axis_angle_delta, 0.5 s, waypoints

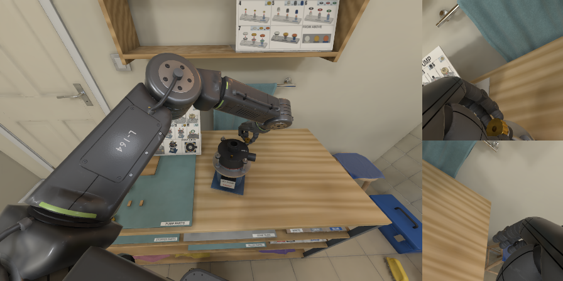R 419 -386 382, 0 0 -100, 100 0 0, 81, tips 13 -10 103, 18 89 104, 3 90 105, -11 90 102, -24 88 86. L 592 11 227, 0 0 -100, -69 -72 0, 15, tips 14 -26 104, 20 -53 105, 5 -54 104, -8 -34 53, -18 -33 48. Base. Head 18 42. Camera 133 22 613, 71 23 -67, 31 -95 0

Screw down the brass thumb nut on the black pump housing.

right position: 0.0 0.1 0.1; rotation: -0.82 -0.57 -0.03 0.1
left position: 0.0 0.2 0.0; rotation: 0.00 0.01 -1.00 59.0; gripper: 0.0; thumb: 0.0 -2.5 -1.1; index: -0.2 1.3 -0.4; middle: 0.0 1.2 -0.5; ring: 0.0 0.0 -0.3; little: 0.0 0.0 -0.3
base: 0.0 0.0 0.0
